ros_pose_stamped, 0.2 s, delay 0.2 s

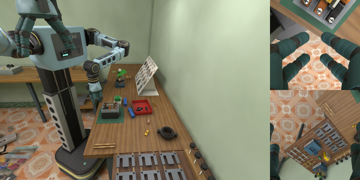R 400 -299 507, 0 0 -100, 18 98 0, 112, tips 19 -66 131, 19 66 131, -19 66 132, -19 -66 131. L 311 -45 138, 0 0 -100, 89 -45 0, 15, tips 19 16 131, 19 -16 131, -19 -15 131, -19 16 131. Base. Camera 806 -546 582, -36 80 -48, 90 43 3
right_pose: {position: {x: 0.4000, y: -0.2991, z: 0.5070}, orientation: {x: 0.091, y: 0.996, z: 0.000, w: 0.000}}
right_gripper: {position: 0.1117}
right_thumb: {thumb_x: 0.0187, thumb_y: -0.0658, thumb_z: 0.1311}
right_index: {index_x: 0.0186, index_y: 0.0660, index_z: 0.1313}
right_middle: {middle_x: -0.0186, middle_y: 0.0660, middle_z: 0.1316}
right_ring: {ring_x: -0.0186, ring_y: -0.0661, ring_z: 0.1315}
left_pose: {position: {x: 0.3114, y: -0.0453, z: 0.1378}, orientation: {x: 0.852, y: 0.523, z: 0.000, w: 0.001}}
left_gripper: {position: 0.0155}
left_thumb: {thumb_x: 0.0190, thumb_y: 0.0161, thumb_z: 0.1308}
left_index: {index_x: 0.0186, index_y: -0.0156, index_z: 0.1310}
left_middle: {middle_x: -0.0186, middle_y: -0.0155, middle_z: 0.1306}
left_ring: {ring_x: -0.0186, ring_y: 0.0158, ring_z: 0.1307}
base: {forward: 0.0000, left: 0.0000, turn_left: 0.000}

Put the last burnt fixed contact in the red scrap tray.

right_pose: {position: {x: 0.4002, y: -0.2993, z: 0.5069}, orientation: {x: 0.091, y: 0.996, z: 0.000, w: 0.000}}
right_thumb: {thumb_x: 0.0187, thumb_y: -0.0658, thumb_z: 0.1316}
right_ring: {ring_x: -0.0186, ring_y: -0.0655, ring_z: 0.1313}
left_pose: {position: {x: 0.3485, y: -0.0476, z: 0.1336}, orientation: {x: 0.698, y: 0.716, z: 0.000, w: 0.002}}
left_gripper: {position: 0.0154}
left_thumb: {thumb_x: 0.0190, thumb_y: 0.0163, thumb_z: 0.1308}
left_index: {index_x: 0.0186, index_y: -0.0159, index_z: 0.1310}
left_middle: {middle_x: -0.0186, middle_y: -0.0156, middle_z: 0.1306}
left_ring: {ring_x: -0.0186, ring_y: 0.0159, ring_z: 0.1306}
base: {forward: 0.0001, left: -0.0001, turn_left: 0.000}
